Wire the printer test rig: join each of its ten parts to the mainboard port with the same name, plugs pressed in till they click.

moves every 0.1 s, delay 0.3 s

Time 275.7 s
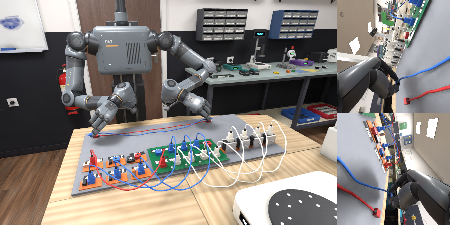C524 R423598419435571472511472405000t515534624i524558625m506544564r487542557e371589491 L544597452569570518449528581000t515466623i524443625m506456564r487458557e554559534

hold
R500491496500503494500e508503505 L496490497496498506500
R499481492501505488500e513503505 L492480494492495513500
R498478490502506485500 L491478492491494515500
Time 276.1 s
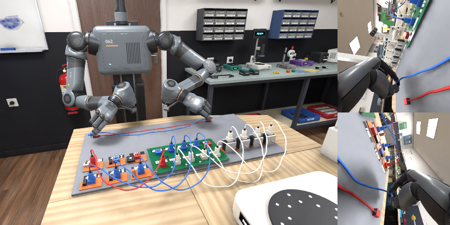C524 R423598419435571472511472405000t515535623i524558625m506545563r486542556e372589492 L544597452569570518449529581000t515466623i524442625m506455563r486457556e554559534

R497479489501506485500 L490480491491494515500
R497481487501506486500 L489481490491494514500t503488497
R497482485501506486500 L488482490491493514500
R496483484500507486500 L487484488490493513500
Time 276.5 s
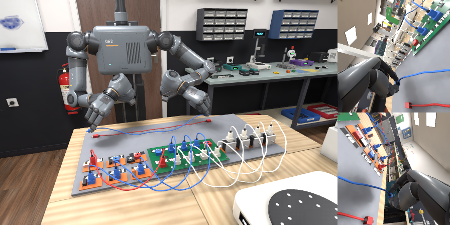C524 R422591416447582478498473404000t514535623i524558625m506545563r486542556e376590493 L541590450554583514439527574000t515466623i524442625m506455563r486457556e553560534

R495485483500507486500 L486487487490492512500
R494487482500507486500 L485489487489491512500
R493488481499507486500 L484491486489491512500
R493490480499507487500 L484493486489491511500e486513485
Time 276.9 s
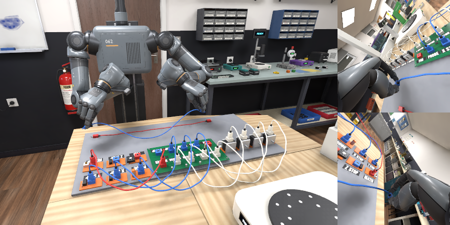C524 R421583409464592483483476405000t514535623i524558625m506545563r486542556e382589491 L534583445534594505426523564000t515466623i524443625m506455563r486457556e549566531

R493492480499508487500e508496490 L484495485489491511500
R492493480499508487500e501495488 L484497485489490510500e477517486
R492494480498508487500e495495486 L483498485489489509500e469521487
R491496480498508487500e492495486 L482499485489489509500e468520487
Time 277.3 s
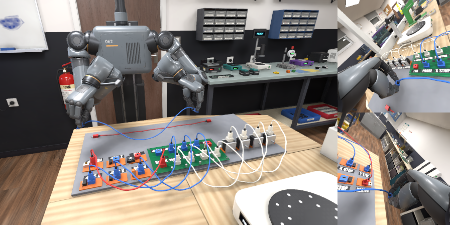C524 R419579401483597485468480407000t514535623i524558625m506545563r486542556e388588488 L527580438516598493415518549000t515466623i524443625m506455563r486457556e542573525

R491496479498508487500e492495486 L482499484489489508500e472515487
R491496480498509487500e492494487 L482500484489488508500e474511487
R492495480497509487500e491494488 L482500485489487508500e475509488
R493496480497509487500e491494488 L482499485489487507500e475508487
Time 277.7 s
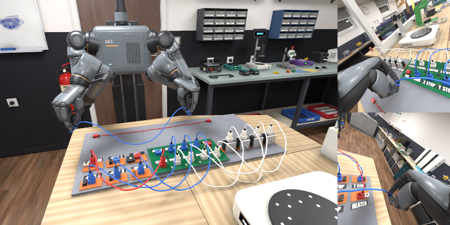C524 R416577393499599484455486412000t514535623i524558625m506545563r486542556e387586482 L520579432505598480407512534000t515466623i524443625m506455563r486457556e530581519

R492496480497509488500e491494489 L482499485489487506500e474506487
R492496480497510488500e491494489 L481500485489486506500e473505487
R492496480497510488500e490493490 L481501484490486505500e474503486
R493497481497510489500t503513496i499488495e492494491 L481502484490486505500
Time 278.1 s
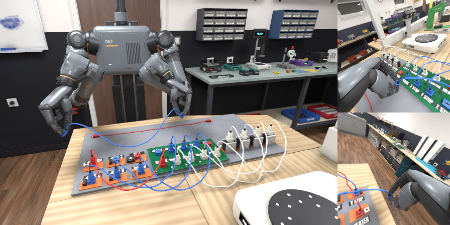C524 R413575382518596479440494421000t514535623i524558625m506545563r486542556e383584476 L511579423499592462401504511000t515466623i524443625m506455563r486457556e518585513

R493497481496511489500t502512497i499489496e498495493 L480502485490485505500
R493496481496511489500 L481504485491485504500
R493496481496511489500 L482507485491485504500
R494497481496511490500t504511497e501495492 L482511485491485504500
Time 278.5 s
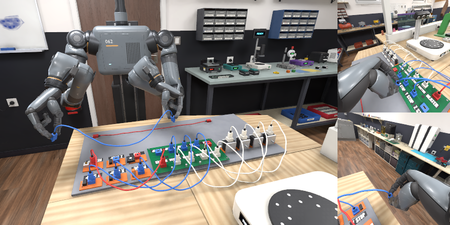C524 R410573373531591471428503431000t514535623i524558625m506545563r486542556e379581471 L502579416502585448401495489000t515466623i524443625m506455563r486457556e507587507

R494497481496512491500e495494491 L482513486491484503500
R493496481496512491500e499494491 L483516488492484503500e481496490
R494497481496512491500e506495493 L485519489493485503500e490495489
R495497481495513491500e507494493 L489522491493486503500e497495490
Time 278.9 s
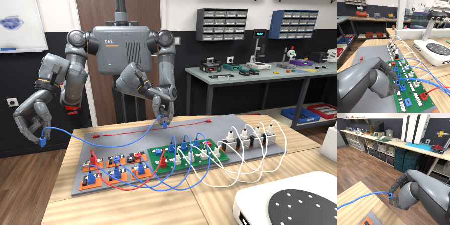C524 R407571364539583460418512444000t513535623i524558625m506545563r486542556e381579469 L495583409511578438407487467000t515466623i524443625m506455563r486457556e496586502

R495496481495513492500e503493491 L492524493495489502500t503486496i499513495e499496492
R496497484496511494500e501493491 L494522495497494501500t504484495i499516494e498498496
R496498488497508496500e498494492 L495517496499498501500t504486496i499514495e498500499
R498498494499504497500e497496496 L497508498t504488497i499512496
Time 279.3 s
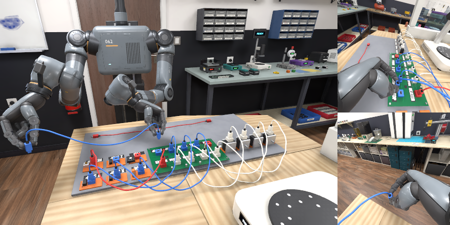C524 R405570355541574447411521460000t513535623i524558625m506545563r486542556e382576465 L489591404523572434417479449000t514466623i524443625m506455563r486457556e491584497

L499502500i499512495
hold
hold
hold
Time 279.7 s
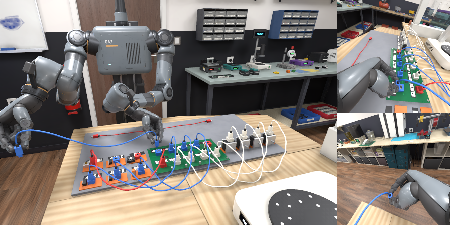C524 R403568350540570441409525468000t513535623i524558625m506545563r486542556e382573462 L487597402525571434419478446000t514465623i524443625m506455563r486457556e490583496

hold
hold
L502500495499497502500e502497493
L503501489497494505500e504493488
L503501488497494505500e501493489
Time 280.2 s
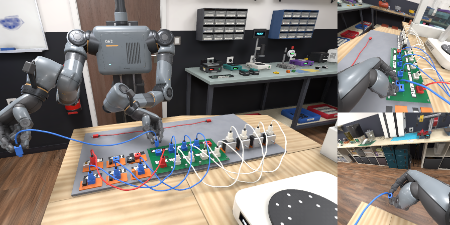C524 R404568350540570441409525468000t513535623i524558625m506545563r486542556e382573462 L487598403524571434419478446000t514466624i524443625m506455563r486457556e490583497

L503501491498496503500
Rt505511497 L501502496499498502500
L500502499
L500504501
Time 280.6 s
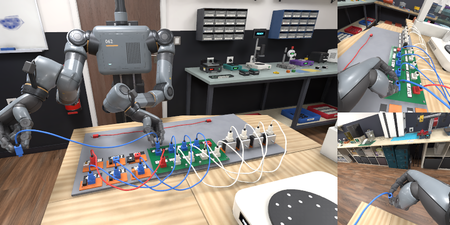C524 R404568350540570441409525468000t513535623i524558625m506545563r486542556e382573462 L488598399525570433424472442000t514466624i524443625m506455563r486457556e491581493

L500505500
L501506499500500501500t505486496i499513495
L501508499500499502500t505483495i499515494
L501508499t505481493i499517492
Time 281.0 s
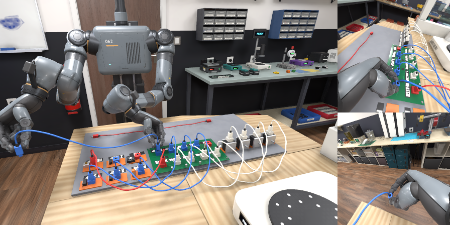C524 R404568351540570441409525468000t514535623i524558625m506545563r486542556e382573462 L489599398525570433426470440000t514466624i524443625m506455563r486457556e490581492

R500501499 Lt505478492i498520491
Lt505476491i498522490
Lt507474489i498524488
hold
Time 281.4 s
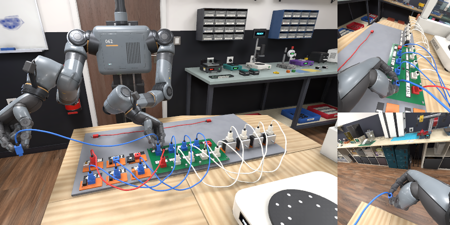C524 R403568351540570441409525468000t514535623i524558625m506545563r486542556e382573462 L489600398525569432427468440000t514466624i524443625m506455563r486457556e490581493

Li498523488
hold
hold
L502507498501500503500
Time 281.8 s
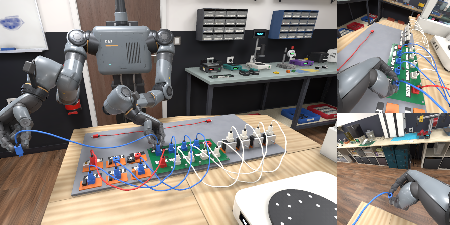C524 R403568351540570441409525468000t514535623i524558625m506545563r486542556e381573462 L489600398525569432427468440000t513465623i524444624m506455563r486457556e490581493

L503509498502501504500
L502511498502500503500
L502512499501499502500
L502511498
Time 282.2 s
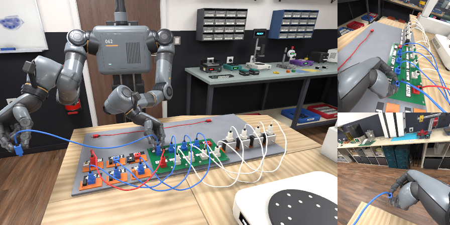C524 R403568351540570441409525468000t514535623i524558625m506545563r486542556e381573462 L489601398523570433427466440000t512465623i524444624m506455563r486457556e490581493

L501510498502500500500
hold
hold
hold
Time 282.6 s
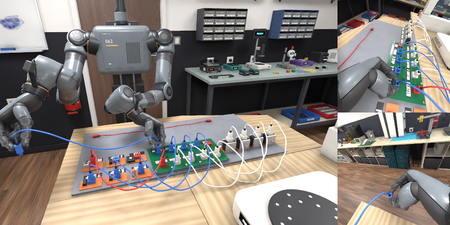C524 R403568351540570441409525468000t514535623i524558625m506545563r486542556e381573462 L489601398522570432428465440000t513466623i524445624m506455563r486457556e490581493

L501504499
L501499500t505480493i499517492
Lt502493498i500506498
L500500500t501501500i500499500
Lt501502500
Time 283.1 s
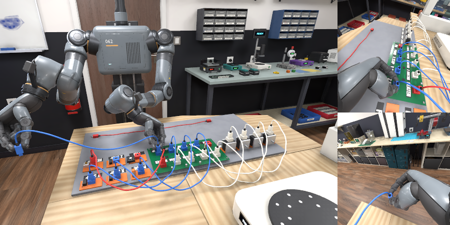C524 R403568351540570441409525468000t514535623i524558625m506545563r486542556e381573462 L489601398522571433428465440000t513466623i524445624m506455563r486457556e490581493

Lt501502500i500499500
Lt501502500i500499500
Lt501505500i500494500m500500502r500501502
Lt503505501i501493500m500500506r500501505
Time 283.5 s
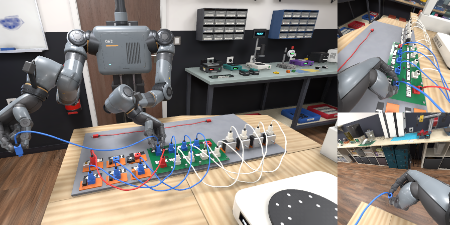C524 R403568351540570441409525468000t514535623i524558625m506545563r486542556e381573462 L489601398522571434428466439002t512468623i524442625m506455563r486457556e489581493

Lt503503500m500502507r500501505
Lt503501500m500501507r500501505
Lm500500505r500501505
Lm500499504r500501504
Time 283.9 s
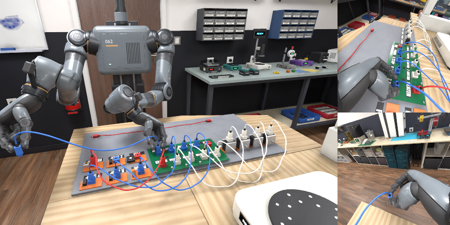C524 R403568351540570441409525468000t514535623i524558625m506545563r486542556e381573462 L489601398522571434428466439010t514472623i525436625m506456567r487458559e489581493

L500499500r500501503e504499498
L500498502
L499497505
L498491513501501500500
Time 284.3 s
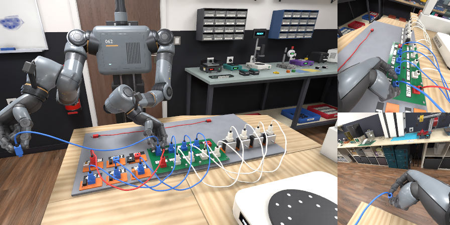C524 R403568351540570441409525468000t514535623i524558625m506545563r486542556e381573462 L489601398522571434428466439011t516473623i525435625m506456574r487459565e489581493

L497484520501503499500e498508514
L500484523503509498500e499510519
R501500502 L505487522506514497500e504511521
R507502506500502500500 L510491520507516496500e511510520
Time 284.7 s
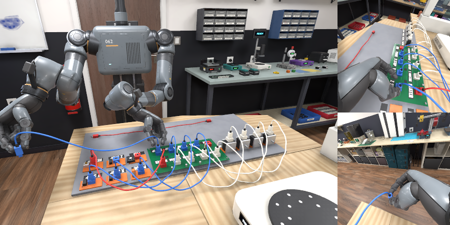C524 R404569350540570441409525468000t514535623i524558625m506545563r486542556e381573462 L489599400522572434428466440011t516473623i525435625m506456574r487460566e491582494

R513505511500503500500 L513493518507516496500
R519507517499504500500e499505507 L515495517507516496500
R523509521500505500500e498505507 L517496517507515496500
R524511523500505501500t504513496i499487495e502506507 L518497516507515496500
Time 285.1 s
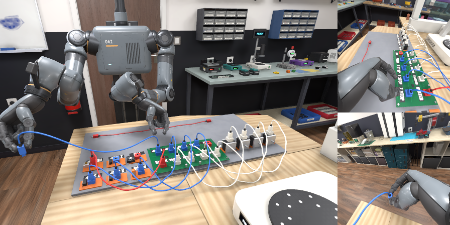C524 R405569352539570440408525469000t514535623i524558625m506545563r486542556e382574462 L491592411511577437415475454011t516473623i525435625m506456574r487460566e493587503

R525511523500505500500t504511497i499489496e501505506 L518498515507515495500
R525511523500506500500e504504505 L519498515508515495500e517502518
R525510523501505500500t505514495i499486494e504503504 L518498515509515495500e509502519
R525510523501505500500t504511497i499489496e503502502 L518498514508515494500e507502519
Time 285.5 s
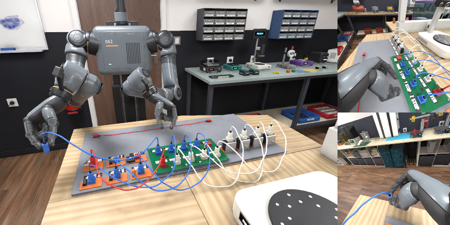C524 R414573360535570438406524475000t514535623i524558625m506545563r486542556e383577465 L497591418503582443406483471011t516473623i525435625m506456574r487460566e503589510

R524511523500505500500t504513496i499487495e508503504 L518498514508514494500e507502518
R524511522500505500500t504511497i499489496e514504507 L518498514509514494500e512499515
R525510522500505500500e517504508 L518498514509514493500
R525510523500505500500e517504508 L518498514509513493500
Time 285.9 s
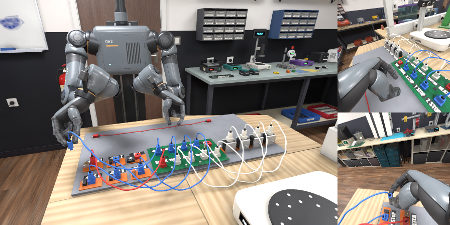C524 R426578371529570435404524484000t514535623i524558625m506545563r486542556e384578467 L506590425497589455400494496011t516473623i525435625m506456574r487460566e509589519

R525512523501505500500e517503508 L517498514510513493500
R524514522501506500500 L517498514510513492500
R522516520500506500500 L517498514509513492500
R520519518500505500500 L517498514510512492500
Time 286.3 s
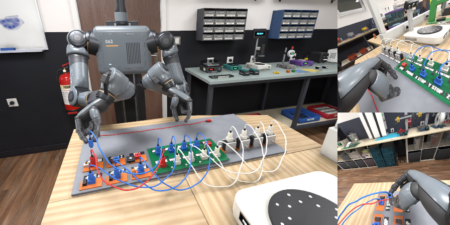C524 R437583381524570433403524492000t514535623i524558625m506545563r486542556e390580471 L514589432498595468401503516011t516473623i525435625m506456574r487460566e516588525

R517521516500504500500 L516499514510511491500
R512519512 L516499513510511490500
R508516507 L515499514510511490500
R505513504501500499500 L515498514510510490500
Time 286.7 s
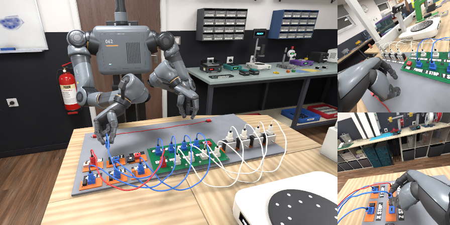C524 R446591390518570431403524500000t514535623i524558625m506545563r486542556e398581475 L522589439506598483408512536011t516473623i525435625m506456574r487460566e526585530

R503509503 L514498513509509490500
R501505502 L509499508506506494500
L503500502502502498500
L500500500
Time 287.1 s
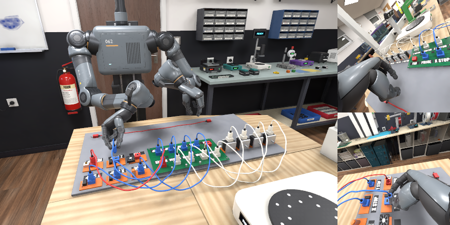C524 R450597393517570431403525501000t514535623i524558625m506545563r486542556e400582478 L529588445519598496417519553011t516473623i525435625m506456574r487460566e534580536

hold
hold
hold
R502500494499502500500e499496490
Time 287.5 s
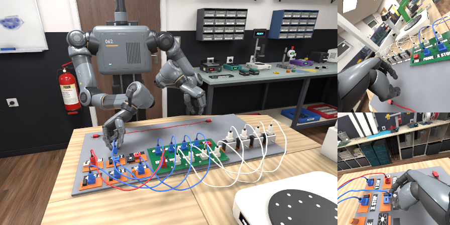C524 R450598393517570431403525501000t514535623i524558625m506545563r486542556e401583479 L531588446523597499420520556011t516473623i525435625m506456574r487460566e537578538

R503501488499503499500e501493486 Le503498499
R503501488499503498500e503493489
R503501491499502498500e502494492
R501501496e501497495
R500502499e500499498
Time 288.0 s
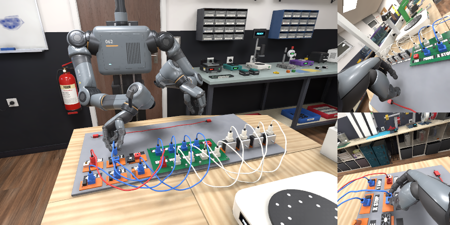C524 R451598390516570430403526503000t514535623i524558625m506545563r486542556e401581475 L531588447523597499420520556011t516473623i525435625m506456574r487460566e537577537

R500504500
R500505499
R499507499501501499500
R499508499501501498500t505514495i499486495
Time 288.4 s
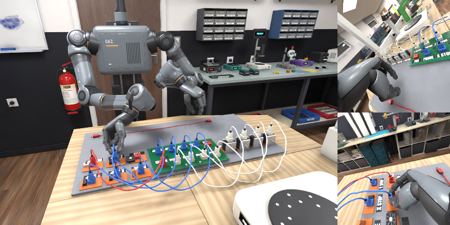C524 R451599388516569429404527505000t514535623i524558625m506545563r486542556e401579473 L531588447523597498420520556011t516473623i525435625m506456574r487460566e537577537

Rt505517494i499484493
Rt504520493i498482492
Rt504522492i498480491
Rt505525490i498478489
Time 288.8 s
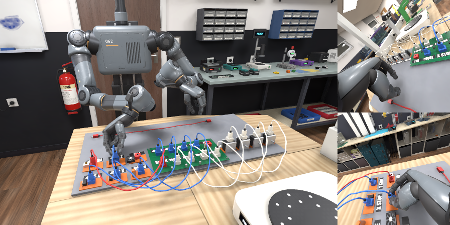C524 R451600388517568429404529506000t514535623i524558625m506545563r486542556e401580474 L531588447523597498420520556011t516473623i525435625m506456574r487460566e537577538

Rt506525490i498477489
Rt507525490
Rt508525490
R499507498501502500500
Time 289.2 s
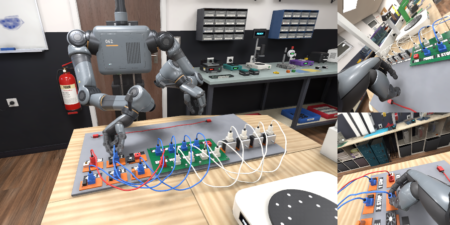C524 R451600388517568429405529506000t513535623i524556624m506545563r486542556e401580474 L531588447523597498420520556011t516473623i525435625m506456574r487460566e537577538

R500509498501504500500e502498496
R500512498501504500500e500498496
R499513497501502499500
R499511498
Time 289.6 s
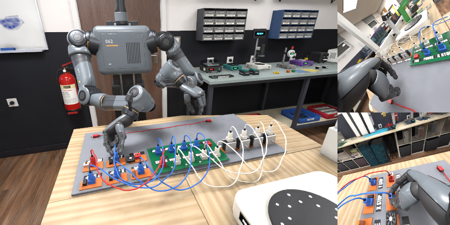C524 R452601388516568429405530507000t512535623i524556624m506545563r486542556e401580474 L531588447523597498420520556011t516473623i525435625m506456574r487460566e537577538

R499510498502500501500
hold
hold
hold
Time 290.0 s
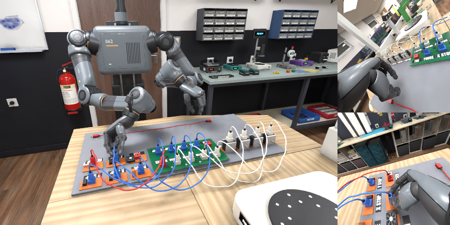C524 R452602388515567427405531510000t513536623i524556624m506545563r486542556e401579473 L531587447523597498420520556011t516473623i525435625m506456574r487460566e537577537

R500504498 L502502500502501498500
R500499499t505519493i499482492 L505503502503502495500
R500499500t502506498i500494498 L506503504504503494500
Rt501499500i500501500 L505503506504503495500
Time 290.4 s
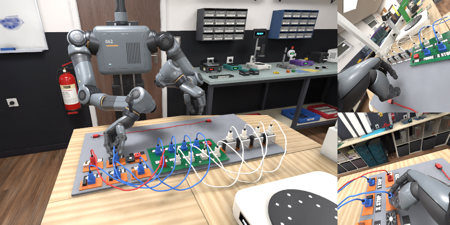C524 R452602388514568428405530510000t513535623i524556624m506545563r486542556e402579473 L531588447523597498420520556011t516473623i525435625m506456574r487460566e537577537

Rt501499500 L505502507504503495500
R500499500t501498500i500501500 L505502506504503494500
R500499501t501498500i500502500 L505503505504503494500
R499497504t501494500i500505500m500500502r500499502 L505503505504503495500
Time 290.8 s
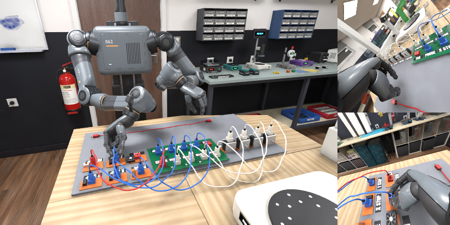C524 R452601388514569429405530510000t512534623i524558625m506545563r486542556e402579473 L533589449530595502424523560011t516473623i525435625m506456574r487460566e540575539

R497491512t502495501i500506500m500500506r500499505 L506503506504503495500
R494485519500497501500t503496501m500498507r500499505 L505503507503502495500
R492487518502492504500i500502500m500499507r500499506 L505503507503502495500
R492491512504487506500t502500500m500500505r500499505 L505502506504503495500
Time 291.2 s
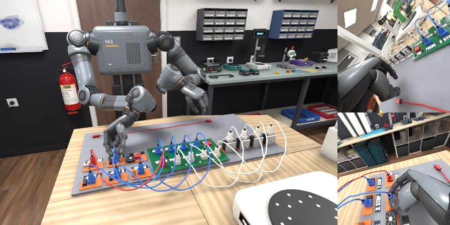C524 R451601389514569429405530510005t513531623i525561625m506545564r487542557e402579473 L536590451539592507429525565011t516473623i525435625m506456574r487460566e542572541

R493494508505484506500m500501504r500499504 L505502505504503494500
R493495508505484506500e478502498 L505503505504503494500
R493494509505485507500r500500501 L505504506504503495500
R493494509505485508500 L506503507504503495500
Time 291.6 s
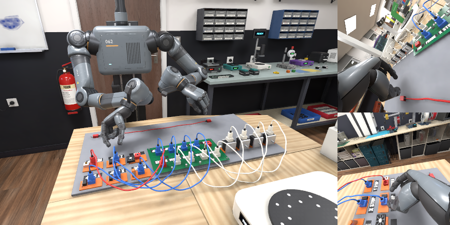C524 R449596396517571432403526503011t516527624i525565625m506543571r487541563e396582476 L538591454545589509433527569011t516473623i525435625m506456574r487460566e545570544

R493495508505485508500 L506503507503502494500
R492496508505485508500 L505503506503502494500
R491496508505485508500 L505504505504503495500
R491496508505486509500 L505504505504503495500
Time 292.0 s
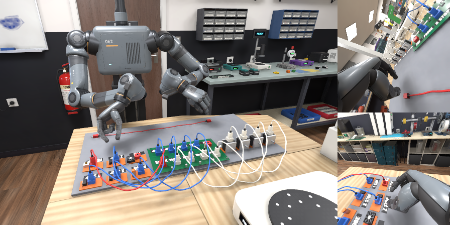C524 R446593400525578442403517481010t517528624i525565625m506544574r487540566e387583475 L541592456553584512438528574011t516473623i525435625m506456574r487460566e547566546

R492496508505486509500e483495494 L505505506504503495500e507490503
R492497507505486510500 L505505506504503495500
R492497507505486510500 L505505505503503495500
R492497507506487510500 L504505505503502495500
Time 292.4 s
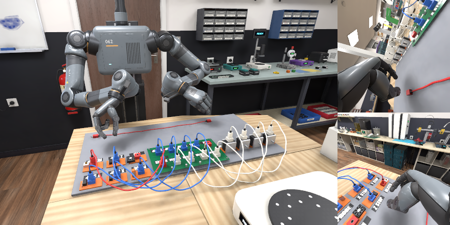C524 R443592404527585455409507460010t517528624i525565625m506544574r487540566e379583475 L544593459561578514444529577011t516473623i525435625m506456574r487460566e549563548

R492497508505487511500 L504506505503502496500
R492498508505487511500 L504507505
R492498508505488511500e497503505 L503508504
R493497508505488512500e506510514 L502507502
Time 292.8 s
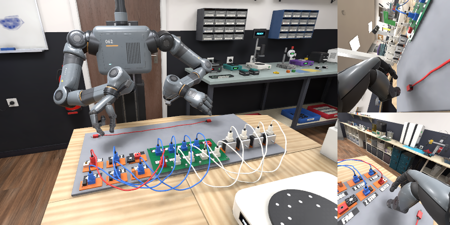C524 R439590408521593468421497439010t517528624i525565625m506544574r487540566e372580472 L546595462568572516450529582011t516473623i525435625m506456574r487460566e551560549

R494498508504488513500e509511517 L501506500
R493498508504489513500e508510516 L500505500
R493499508504489513500e507509514
R494499508503489514500e506507512
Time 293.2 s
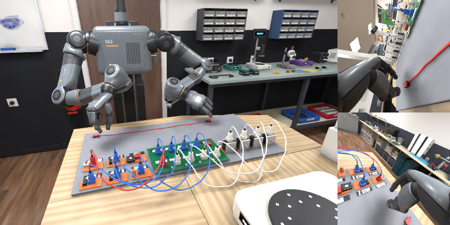C524 R435589412509597478435489424010t517528624i525565625m506544574r487540566e371581474 L548598463569570516452529583011t516473623i525435625m506456574r487460566e551559550

R494501508503490514500e504505511
R494502509503490514500e502504509
R494503509502490515500e500504508
R495504509502491515500e499503506
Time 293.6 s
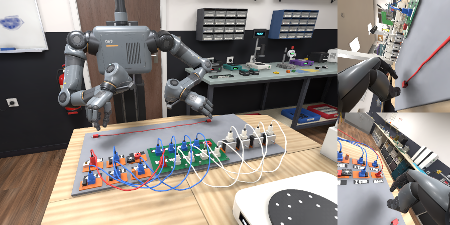C524 R431589416492598484452482414010t517528624i525565625m506544574r487540566e374585480 L548600463569570516452529583011t516473623i525435625m506456574r487460566e551559551

R495505509502492515500e498501505
R495506509501492516500e496501504
R495507508501492516500e495501503
R496508508501492516500e495501503
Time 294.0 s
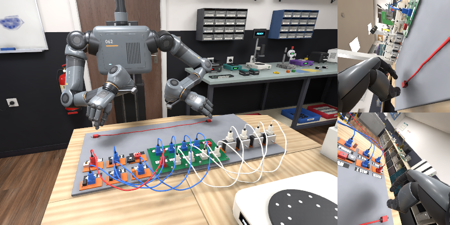C524 R428590420472595485470477407010t517528624i525565625m506544574r487540566e374587484 L548600463569570516452529583011t516473623i525435625m506456574r487460566e551559551

R497509508500493516500e497501505
R497511507500494516500e498503508
R496512508500494515500e498504511
R497513508499495513500e498504514
